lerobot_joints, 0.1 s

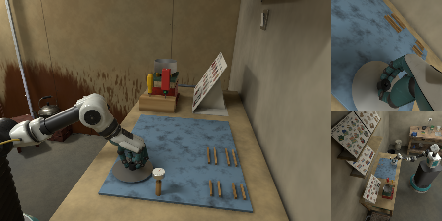R joints 59 3 62 1 -77 2, 717 -261 36, 0 0 -100, 100 -6 0, 19, tips 15 28 124, 24 63 125, 6 62 125, -10 40 64, -21 39 57. Torso joints 248. Base. Camera 686 -899 505, 19 90 -40, 98 -19 3
{"j1.pos": 59.3, "j2.pos": 2.9, "j3.pos": 61.7, "j4.pos": 0.8, "j5.pos": -76.9, "j6.pos": 1.9, "grip.pos": 20, "thumb_x.pos": 15.2, "thumb_y.pos": 28.5, "thumb_z.pos": 124.1, "index_x.pos": 24.1, "index_y.pos": 62.8, "index_z.pos": 125.2, "middle_x.pos": 6.4, "middle_y.pos": 62.4, "middle_z.pos": 125.0, "ring_x.pos": -10.0, "ring_y.pos": 40.4, "ring_z.pos": 63.5, "little_x.pos": -20.9, "little_y.pos": 39.1, "little_z.pos": 57.3, "t1.pos": 247.9, "forward.pos": 0.0, "left.pos": 0.0, "turn_left.pos": 0.0}

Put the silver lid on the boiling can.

{"j1.pos": 59.7, "j2.pos": 2.8, "j3.pos": 62.2, "j4.pos": 0.8, "j5.pos": -77.8, "j6.pos": 1.9, "grip.pos": 5, "thumb_x.pos": 15.8, "thumb_y.pos": 36.2, "thumb_z.pos": 122.3, "index_x.pos": 23.0, "index_y.pos": 58.3, "index_z.pos": 124.4, "middle_x.pos": 6.4, "middle_y.pos": 59.1, "middle_z.pos": 123.6, "ring_x.pos": -10.0, "ring_y.pos": 40.4, "ring_z.pos": 61.5, "little_x.pos": -20.0, "little_y.pos": 39.1, "little_z.pos": 54.6, "t1.pos": 247.9, "forward.pos": 0.0, "left.pos": 0.0, "turn_left.pos": 0.0}
